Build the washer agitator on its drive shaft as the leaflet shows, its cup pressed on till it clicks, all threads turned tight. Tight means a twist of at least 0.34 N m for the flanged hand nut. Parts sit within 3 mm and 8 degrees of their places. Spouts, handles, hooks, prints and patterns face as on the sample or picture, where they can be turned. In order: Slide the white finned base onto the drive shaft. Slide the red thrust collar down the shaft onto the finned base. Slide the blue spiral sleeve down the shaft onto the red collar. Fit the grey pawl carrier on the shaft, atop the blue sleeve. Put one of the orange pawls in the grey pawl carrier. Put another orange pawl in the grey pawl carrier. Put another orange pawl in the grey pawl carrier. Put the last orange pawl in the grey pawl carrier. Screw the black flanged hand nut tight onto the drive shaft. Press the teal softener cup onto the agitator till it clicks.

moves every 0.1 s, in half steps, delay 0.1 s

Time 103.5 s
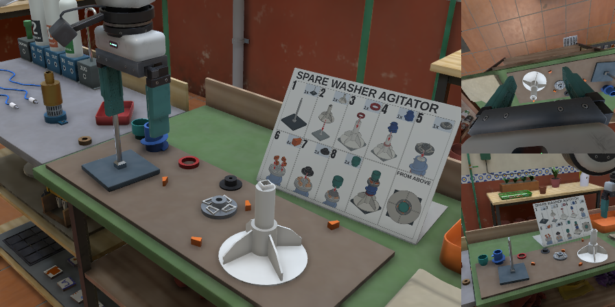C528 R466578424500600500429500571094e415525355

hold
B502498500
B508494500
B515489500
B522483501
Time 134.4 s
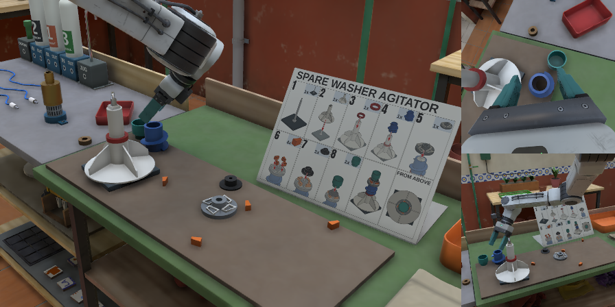C528 R449634565438577518528500596074e479562473

R499520497
R499532497
R498538499500500500460
R498532499500500500460
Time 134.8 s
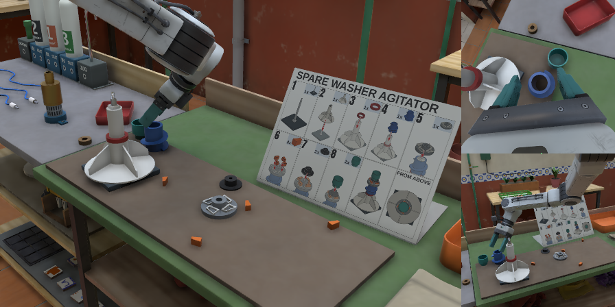C528 R449639565438577518528500596074e477563475

R500520500500500500460
R500510500
R500504500500500500460
R500500500500500500460
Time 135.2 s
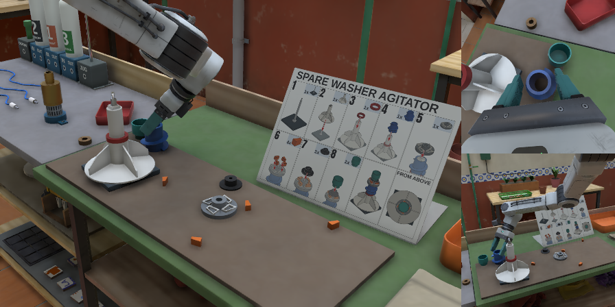C528 R449643565438576518528500596056e475564476

R500498500500500500460
R500498500500500500490
R500498500500500500490
R500498500500500500490
hold
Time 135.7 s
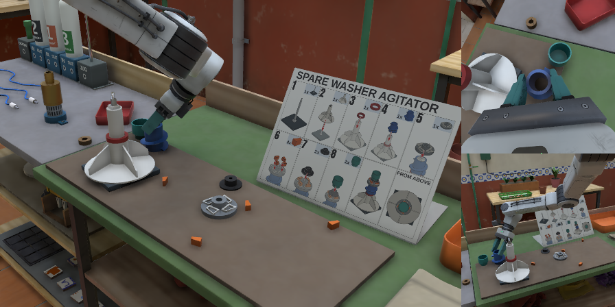C528 R449643565438576518528500596047e475564476

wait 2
R500486500
R499470497
R498442492500502500500e531482471
R492416485500504500500e543476457
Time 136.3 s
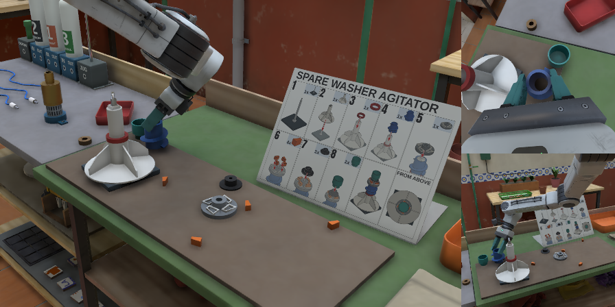C528 R449639565438577518528500596047e479563473

R487394473500504500500e547472446
R480384465500504500500e544470442
R479380462499504502500e541468445
R479380459499504502500e538466450
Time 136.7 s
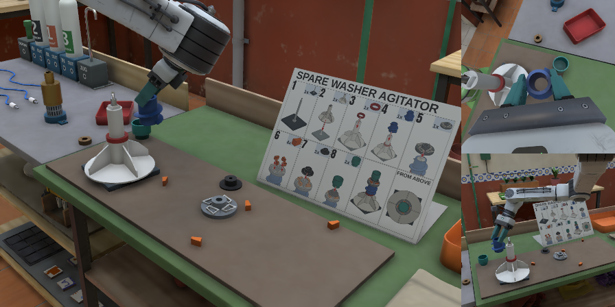C528 R446616559440577521532500595047e488556461

R475382453499504502500e533466450
R470388446499504502500e529466450
R466408437500504500500e523476444
R462434430500504500500e516488440
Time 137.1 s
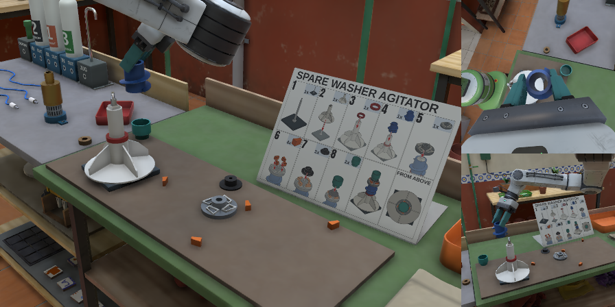C528 R441592548440577523535500594047e495549449

R461474429501504503500e503506438
R464510436
R476532460499502502500
R491538484
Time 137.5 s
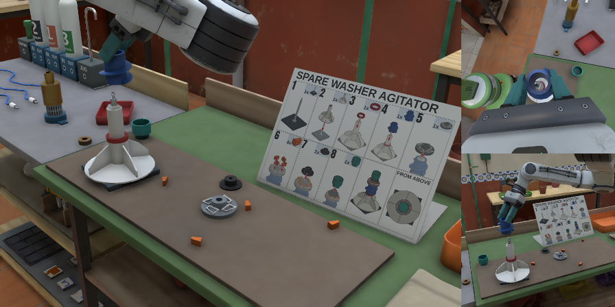C528 R433588534440576525538500593047e494553438

R499528497
R500512500
hold
R500500500
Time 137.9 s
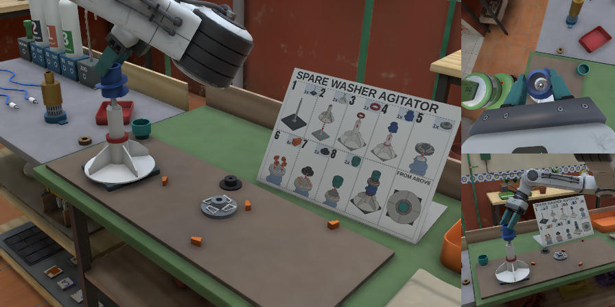C528 R432593533440576524538500592047e493555437

hold
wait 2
R501512498
R501524498
R501532498
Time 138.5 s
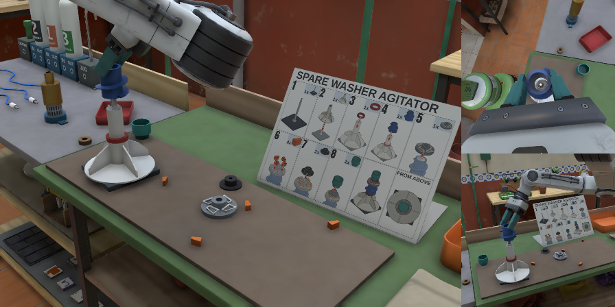C528 R433595533440576524538500592047e492556436

R500534500
R500528500
R500518500
hold
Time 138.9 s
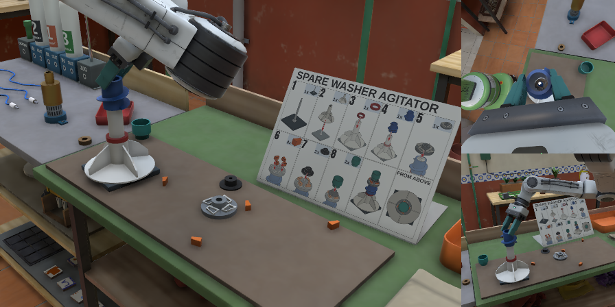C528 R433602533440576524538500592047e490559436

hold
hold
hold
R501508498
R501518498
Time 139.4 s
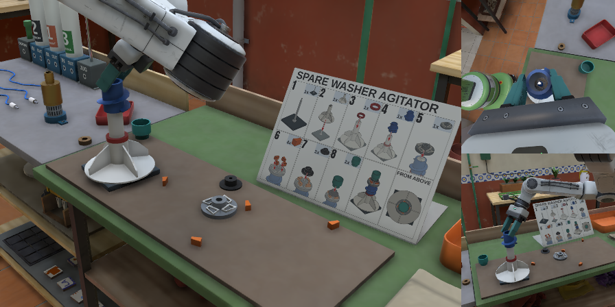C528 R433603533440577524538500592047e490559436

R500536500
R498550499e489514499
R498556499
R500554500
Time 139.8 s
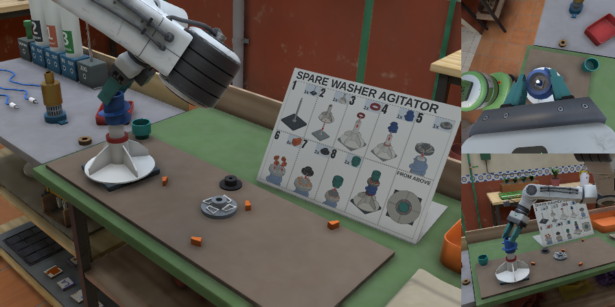C528 R433613533440576524538500592047e488562435

R500540500
R500522500
R500508500
hold
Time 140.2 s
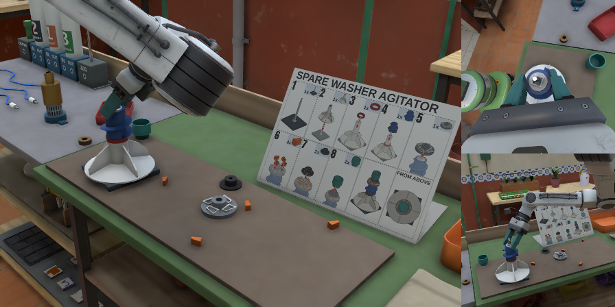C528 R433618533440576525538500592047e486565435

hold
R500502500500500500512
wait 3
R498500499
hold
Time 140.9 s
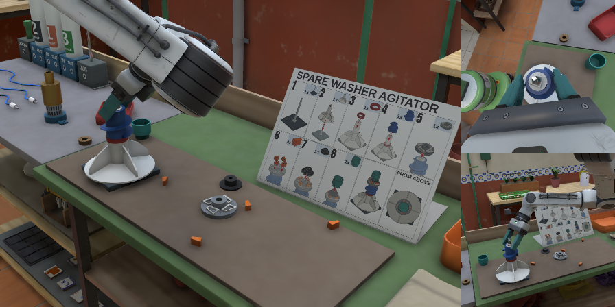C528 R433619533440576525538500592059e486565435

hold
hold
R509488496
R519476490
R534466482500496496500
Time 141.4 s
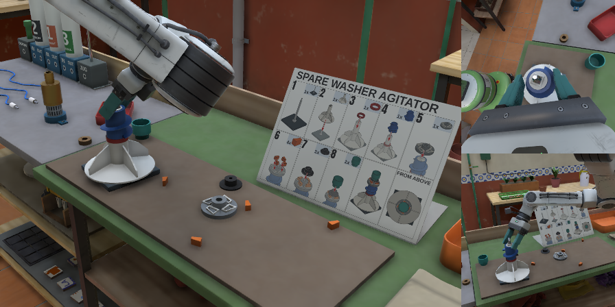C528 R434616532440576525538500592059e487563434

R550466474498492492495
R571492456493484483500e534448486
R586520439491474475500e533444484
R597540427492468468500e528448481
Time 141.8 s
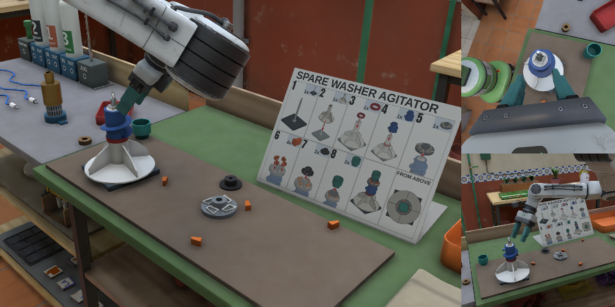C528 R449615523448584515527500596054e493554430

R602550423493466467500e521454477
R605554422494464465500e516460474
R606556425496464464500e512466473
R605560426501464464500e508472468
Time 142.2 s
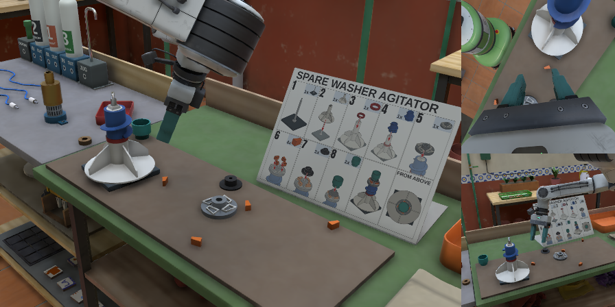C528 R471626507469595501501500600054e497545424

R603562430503466465500
R593562436504468466500
R581564446505470469500
R555558466504476475500e491510482
